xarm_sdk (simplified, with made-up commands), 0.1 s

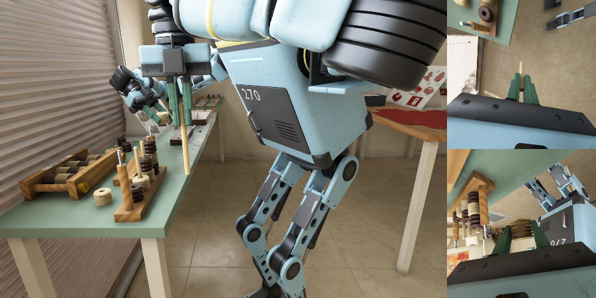R 378 -201 949, -44 64 -63, -83 -56 1, 40. L 443 221 1023, 1 0 -100, -89 45 -1, 9. Base. Camera 580 646 1109, -43 -85 -32, -88 47 -5
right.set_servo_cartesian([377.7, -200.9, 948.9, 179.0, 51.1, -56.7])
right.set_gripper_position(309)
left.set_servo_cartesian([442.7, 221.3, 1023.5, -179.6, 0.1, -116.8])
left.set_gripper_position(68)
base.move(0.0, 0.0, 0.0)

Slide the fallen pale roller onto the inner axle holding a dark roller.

right.set_servo_cartesian([376.8, -201.7, 943.0, 179.0, 51.0, -56.7])
right.set_gripper_position(225)
left.set_servo_cartesian([446.1, 214.9, 1022.9, -179.6, 0.0, -116.8])
left.set_gripper_position(0)
base.move(0.0, 0.2, 0.0)
